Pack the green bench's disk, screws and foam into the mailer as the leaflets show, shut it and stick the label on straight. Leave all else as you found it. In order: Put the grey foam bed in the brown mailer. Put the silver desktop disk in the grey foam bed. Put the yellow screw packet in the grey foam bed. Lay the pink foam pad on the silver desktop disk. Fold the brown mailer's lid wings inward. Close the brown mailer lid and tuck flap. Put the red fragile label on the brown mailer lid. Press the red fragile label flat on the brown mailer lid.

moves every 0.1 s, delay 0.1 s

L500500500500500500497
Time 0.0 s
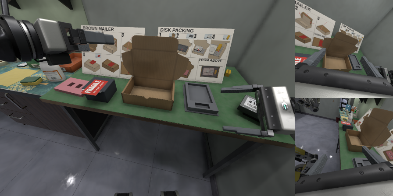C542 R553561305413534536520457588110e598590232 L463524331557526578581470450110e385561270

L503508504504500497500
L508520511509500492496
L508528511513499489500
L503530505515498489494e513548457
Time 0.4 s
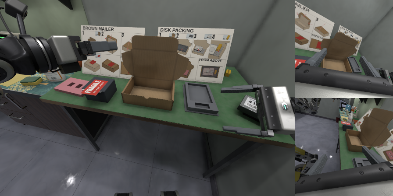C542 R553561305413534536520457588110e598590232 L465529334559515580579468448103e386568266

L499531497516499491500e511542447
L498533489517502492493e506529441
L498533484514507494500e487503447
L496530482510512495492e465468465
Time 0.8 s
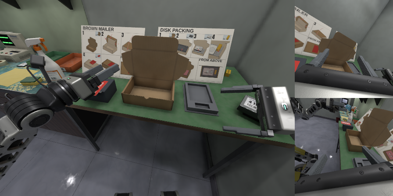C542 R553561305413534536520457588110e598590231 L465543332560488579574471439090e390585245

L492522485505515496500e453439486
L485512490501517497500e456425502
L483504492499517500493e468427509
L486501490499517504500
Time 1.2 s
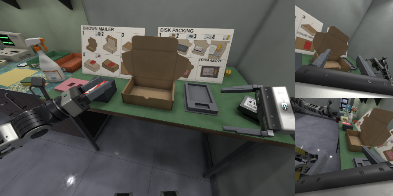C542 R553561305413534536520457588110e598590232 L460551326575481563557472423075e373563237

L491501489498516507495
L496505490497515511500
L500508493496512514495
L502510497496509516500
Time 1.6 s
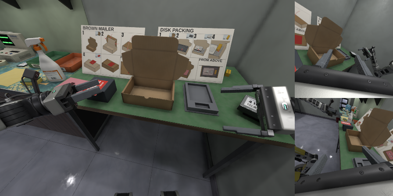C542 R553561305413534536520457588110e598590232 L457552322589493544542475412065e368544239

L503510498496507517495
L502509499495505517500
L500508498495503517494
L499506498495501518500
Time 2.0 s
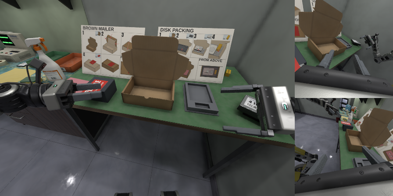C542 R553561305413534536520457588110e598590232 L458556321592518535539480410054e368541242

L498504496494499518495
L497501495494497518500
L498501494494496518494
L502502493493495517500
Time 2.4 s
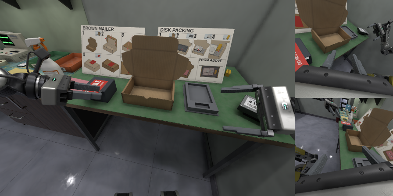C542 R553561305413534536520457588110e598590232 L457558320584542534544483412049e368537243

L507506492491494516496
L513509493490494515500
L518511495490493514496
L521512496490492514500
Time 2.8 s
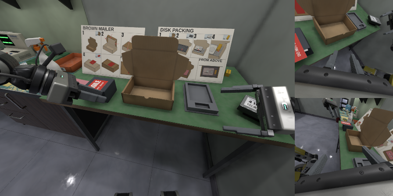C542 R553561305413534536520457588110e598590232 L460560317569565533555484418039e369537251

L523511497492491514496
L525509498494489514500e526494549
L527506498497488514497e534488551
L528501498500487514500
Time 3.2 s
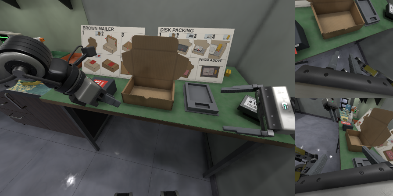C542 R553561305413534536520457588110e598590232 L470565315549581532568488428031e378536270

L523499498502489511500
L512499499
hold
hold
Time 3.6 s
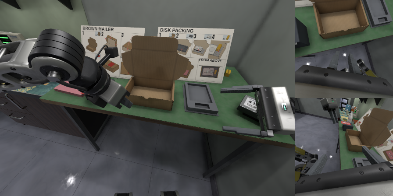C542 R553561305413534536520457588110e598591231 L479565315531587539579500438028e391532286

hold
R500498500 L501498500
R500493500e500493501 L500493500e500493500
R500485500e500484500 L500485500e500484500
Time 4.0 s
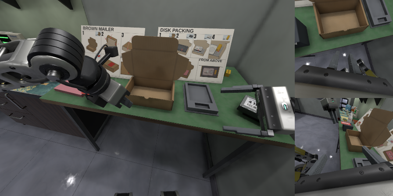C542 R553561305413534536520457588110e598591232 L479565314531587539578500438028e391532286

R500478500e501478500 L500477500e500478500
R500474500e503476502 L500473500e501476501
R500474500e502477503 L500474500e501476501
R500478500e500479501 L500478499e500478500
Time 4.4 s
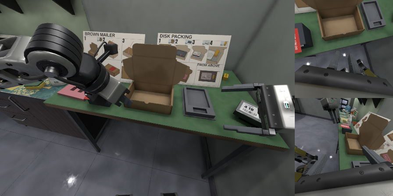C542 R553560305413534536520458588110e599590232 L479563315531587539578500438028e391531286

R500480500e499480500 L500480500e500479500
R500482500e499480499 L500482500e500481500
R500486500e497482496 L500487500e500483500
hold
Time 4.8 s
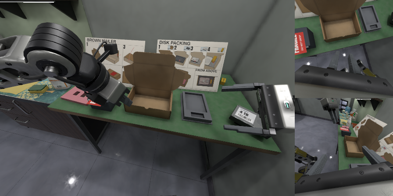C542 R553560305413534536520457588110e599591232 L479564314531587539578500438028e392532286

hold
hold
hold
hold
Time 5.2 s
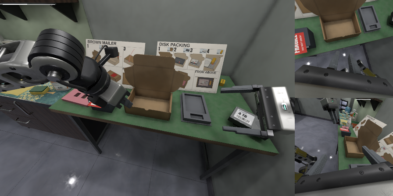C542 R553561305413534536520457588110e598590231 L479565314531587539578500438028e391532286

B500500501
B500500507
B500500518
B500500531
R499500500 B500500542
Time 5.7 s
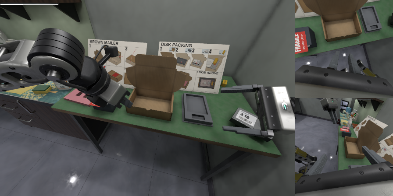C542 R553561305413534536520457588110e598590233 L479565314531587539578500438028e391532285

L499500500 B500500552
B500500560
B500500568
R499500501 B500500573
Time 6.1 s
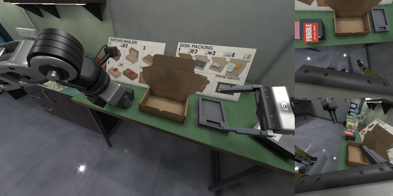C542 R553561305413534536520457588110e598590234 L479565314531587539578500438028e389532283

L499500500500499500500 B500500576
B500500577
B500500576
B500500574
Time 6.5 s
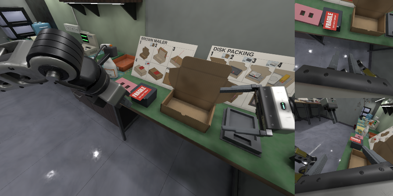C542 R552561306413534536520457588110e598590232 L478565314531587539579500439028e391532286

B500500569
B500500562
B500500554
R501499499 L501499500 B500500544
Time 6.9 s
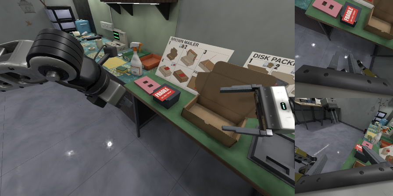C542 R552561306413534536520457588110e599590232 L478565314531587539579500439028e391532286

B500500533
L501500500 B500500521
R501501500
L501500500500501500500 B504500495
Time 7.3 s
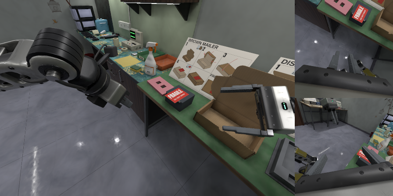C542 R553561305413534536520457588110e599590232 L479565314531587539579500439028e391532286

R501500500 B510500480
B518499465
R501500500 L501501501 B526499452
B532499441
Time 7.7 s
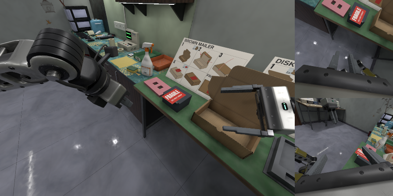C542 R553561305414534537520457588110e599590232 L479565314531586539578500438028e391532286

B535498434
B537497429
L501500500 B538497428
B537498431
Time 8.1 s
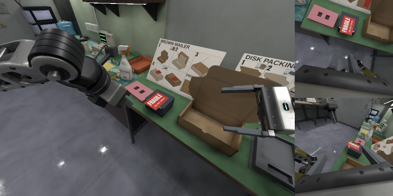C542 R553561305414534537520457588110e599590231 L479565314531587539578500438028e392532286

R500500500 B533498438
B528498447
B521499458
B514500472
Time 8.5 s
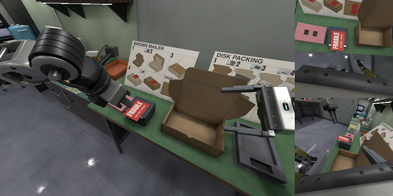C543 R553561305413534536520457588110e598590231 L479565314531587539578500438028e392532286

L499499499 B507500486
R499500500 L499499499 B501500493
B499500487
B500500475
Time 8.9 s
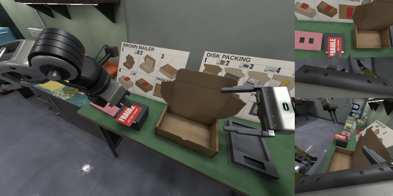C543 R553561305413534536520458588110e598590231 L479565314531587539578500438028e391532286

B501500463
R501500500 B500500452
B500500443
L501500500 B500500435
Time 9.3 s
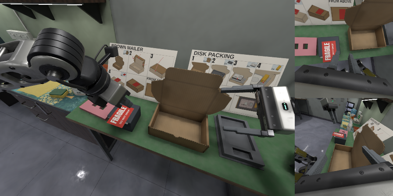C543 R553561305413534536520457588110e599590229 L479565314531587539578500438028e393532288

B500500429
B500500425
B500500423
B500500422
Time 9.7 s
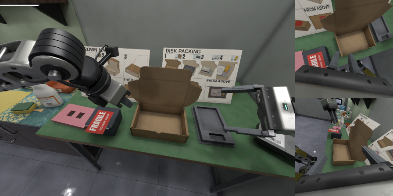C543 R553561305413534536520457588110e599590228 L479565315531587539578500438028e394532289

R500500500 B500500423
B500500425
B500500430
B500500436
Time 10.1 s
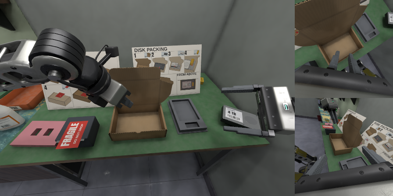C542 R553561305413534537520457588110e598590231 L479565315531587539578500438028e392532286

B500500445
B500500454
B500500464
R499500500 B500500475
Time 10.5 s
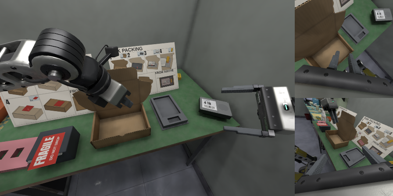C542 R553561305413534537520457588110e598590231 L479565315531587539578500438028e392532286

L499500500 B500500486
R499500501
hold
hold
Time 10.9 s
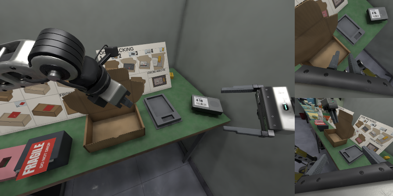C542 R553561305413534536520457588110e598590232 L479565315531587539578500438028e391532286

hold
hold
L518509510499507502500
L537518519497514504500
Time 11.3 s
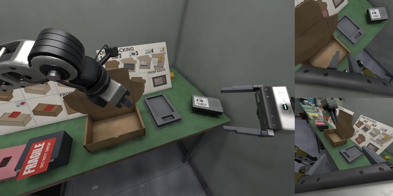C542 R553561305413534536520457588110e598590232 L479565315531587539578500438028e391532286

L545523523496516505500
L543522522497516505500
L542523522497516505500
L542526522497516504500
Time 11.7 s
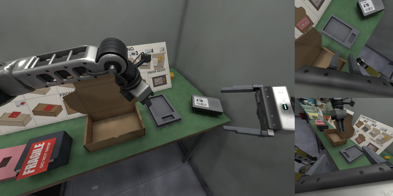C542 R553561305413534536520457588110e599590232 L498575325532591526561501421028e408536297

L540529521497516504500
L536533519498515504500
L532538517498512503500
L525542513499509502500
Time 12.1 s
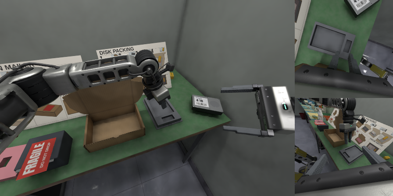C542 R553561305413534536520457588110e599590232 L515588333531594515541500409028e427540303

L515536508500506501500
L506527504
L501516501
L500506500500500500500
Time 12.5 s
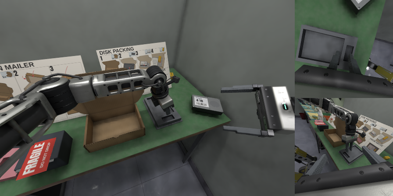C542 R553561305413534536520457588110e599590232 L520602336531595511535500406028e436547303

L500501500
hold
hold
L501512500
L502523500
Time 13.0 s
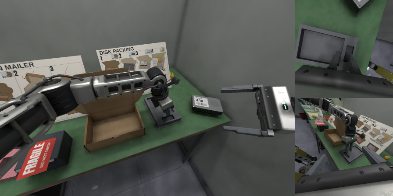C542 R553561305413534536520457588110e599590232 L520603336530595511535500406028e437548303

L502524500
L501516500
L501508501
hold
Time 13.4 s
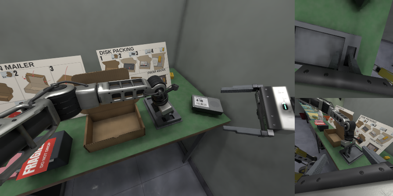C542 R553561305413534536520457588110e598590232 L521611337530595511535500406028e438552302

L500501500
L500500500500500500479
hold
hold
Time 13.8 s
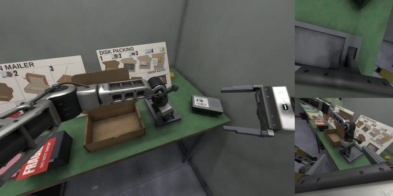C542 R553561305413534536520457588110e599590232 L521612337530595512535500406011e438553302

hold
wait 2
L504478501500499500500
L509458502501497500500
L521454504501493499496
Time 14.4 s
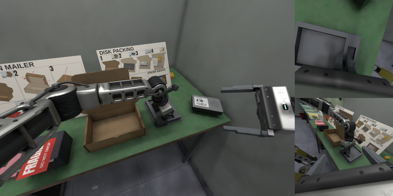C542 R553561305413534536520457588110e599590231 L522609337530595511535500406009e439551302

L532462506501488499500
L539471507502485499500
L539479504503483499500
L531485497503482499500
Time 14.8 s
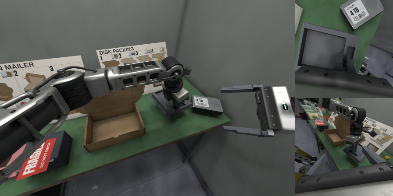C542 R553561305413534536520457588110e599590232 L532593339529594517547501412008e450542304

L519488488503482499500
L506491478503482499500
L496494471503483498500
L488498469503482498500
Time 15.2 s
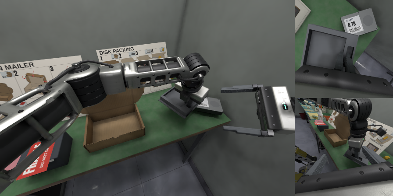C542 R553561305413534536520457588110e598590232 L543586334524593529571503430007e459538302

L484500470503482499500
L481502472502482499500
L478504475502482499500
L474505478502482499500
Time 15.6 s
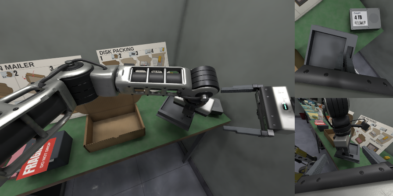C542 R553561305413534536520457588110e598590232 L537586321517591538587504451007e455537303

L472505481502482499500
L469503488502481499500
L467501495502481499500
L465499500502482500500
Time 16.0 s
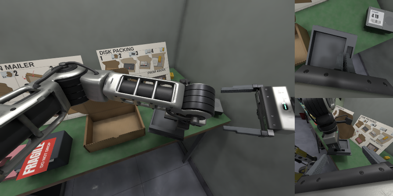C542 R553561305413534536520457588110e598590232 L525588313508589545597503476006e450539304

L463497504502482500500e479494502
L462495508502482499500e476484502
L461494510502482499500e474481501
Re499500499 L460493512502482499500e475480499
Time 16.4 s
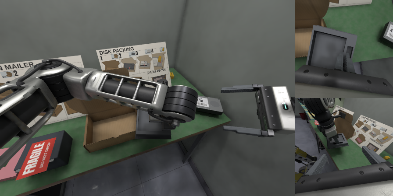C542 R553561305413534536520457588110e599590232 L509586315496587549600502503006e441536305

L461493513502483500500e474483498
L469494511501486500500e478490498
Re501500500 L478496508501490500500
L488498504501495500500
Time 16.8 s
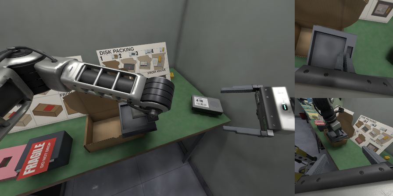C543 R553562305413534536520457588110e598591231 L493584320486586549596500528006e430530304

L496499502
hold
hold
hold
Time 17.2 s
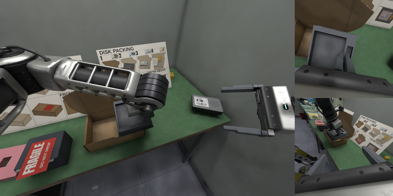C542 R553561305413534536520457588110e599590232 L490583321484586549595500532006e428530304

L485504503e485498497
L470507507502500501500e472497493
Re500500500 L463508509
L466509509502500501500e468505490
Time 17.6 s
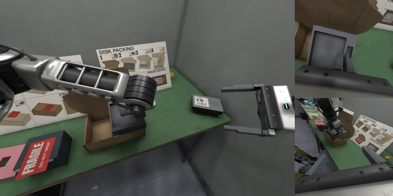C542 R553560305413534536520458588110e599589232 L482584323483585550595500532006e422528302

Re498497498 L479519505e480511493
L492533501
L500536501
L500534501
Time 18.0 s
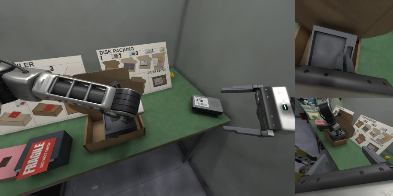C542 R553561305413534536520458588110e599590231 L474593325482584551595500532006e413533300

L500530501496500499500
L500525501492500497500
L499519501489500496500
L499514501487500495500
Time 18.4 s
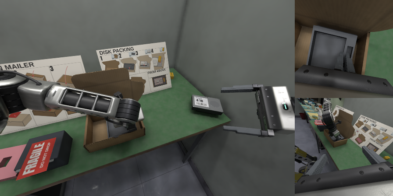C542 R553561305413534536520457588110e599590232 L474606325484587546595501532006e413541299

L500509501489500496500
L500506501492500497500
L500503501
hold
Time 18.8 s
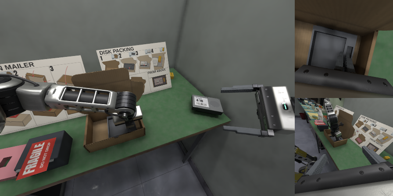C542 R553561305413534536520457588110e599590232 L474611326489594531595500532006e410543298

L500501500499500500500
hold
hold
hold
hold
